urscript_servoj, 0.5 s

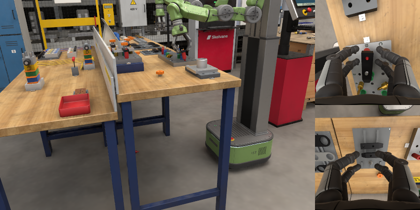R joints 26 15 82 19 112 157 -4, 529 -414 1069, 0 0 -100, 0 100 0, 36, tips 19 -26 146, 18 26 147, -18 26 147, -18 -26 146. L joints -11 12 72 20 49 -149 -122, 553 150 975, -12 22 -97, 97 -17 -16, 40, tips 19 28 147, 18 -28 147, -18 -28 147, -18 28 147. Torso joints 740. Base. Camera 1121 1596 1225, -24 -90 -37, -96 27 -4
servoj([0.4502, 0.2586, 1.4318, 0.3388, 1.9540, 2.7453, -0.0688]) # right
rq_move(182) # right
set_thumb([0.019, -0.026, 0.146]) # right
set_index([0.018, 0.026, 0.147]) # right
set_middle([-0.018, 0.026, 0.147]) # right
set_ring([-0.018, -0.026, 0.146]) # right
servoj([-0.2002, 0.2165, 1.2486, 0.3528, 0.8605, -2.6065, -2.1304]) # left
rq_move(175) # left
set_thumb([0.019, 0.028, 0.147]) # left
set_index([0.018, -0.028, 0.147]) # left
set_middle([-0.018, -0.028, 0.147]) # left
set_ring([-0.018, 0.028, 0.147]) # left
set_torso([0.740])
set_base([0.000, 0.000, 0.0000])

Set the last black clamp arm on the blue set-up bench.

set_index([0.018, 0.026, 0.146]) # right
servoj([-0.2837, 0.2179, 1.2463, 0.3242, 0.8555, -2.5769, -2.0608]) # left
rq_move(176) # left
set_middle([-0.018, -0.028, 0.146]) # left
set_ring([-0.018, 0.027, 0.146]) # left
set_base([0.000, 0.000, -0.0006])
